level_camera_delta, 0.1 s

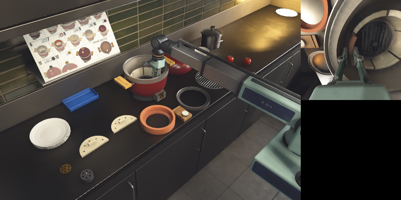R 32 890 1227, -7 99 -9, -66 2 75, 12. Base. Camera 1028, 0 65 76, 100 0 0

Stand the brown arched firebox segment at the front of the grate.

R500501500500499500488 B500500500
